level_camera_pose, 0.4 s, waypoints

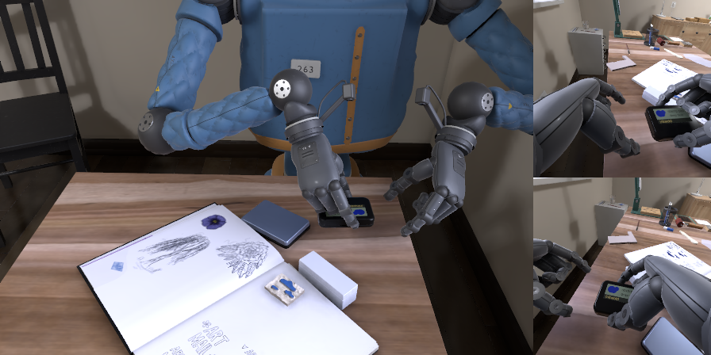R 131 487 596, 48 87 -1, -14 6 -99, 37, tips 15 10 124, 27 81 125, 6 45 63, -14 43 56. L 224 491 590, -64 76 -4, -17 -9 98, 49, tips 17 -2 124, 28 -91 125, 6 -44 75, -13 -40 67. Camera 570, -1 58 82, 100 1 0
R533622399548587499486506401037t500500500i500500500m500500500r500500500 L556623398436576496483491598049t500500500i500500500m500500500r500500500

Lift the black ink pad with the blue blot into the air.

R541622397549587501491506401021t507540491i497461488 L553624397436577496483491598049i501500500m500500499
